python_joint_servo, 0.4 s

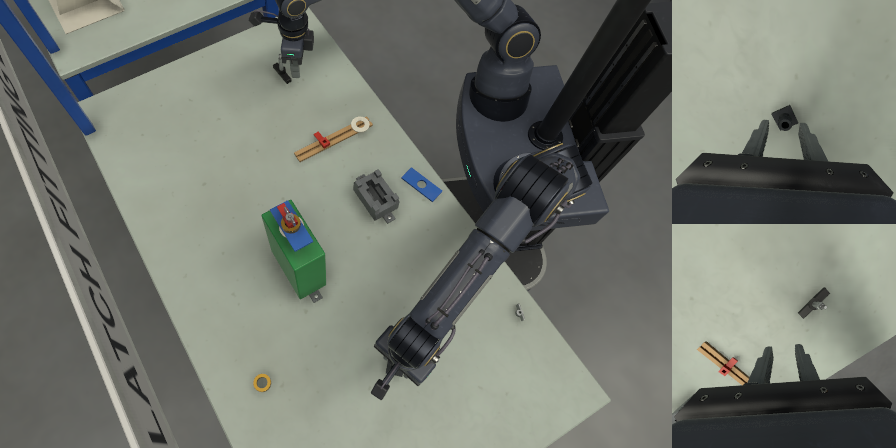R joints 0 46 13 59 -30 81 27, 601 -198 113, 0 0 -100, -20 -98 0, 31. L joints 17 35 -32 70 3 66 -2, 456 544 54, 0 0 -100, 66 -75 0, 42. Torso joints 493. Base. Camera 611 711 1158, -5 -41 -91, -99 11 1
right.servo_j([0.000, 0.796, 0.234, 1.034, -0.520, 1.411, 0.480])
right.gripper.move(0.031)
left.servo_j([0.294, 0.607, -0.562, 1.217, 0.060, 1.150, -0.035])
left.gripper.move(0.042)
torso.move(0.493)
base.move(0.000, 0.000, 0.000)

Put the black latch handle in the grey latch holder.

right.servo_j([0.077, 0.910, 0.227, 0.743, -0.529, 1.532, 0.229])
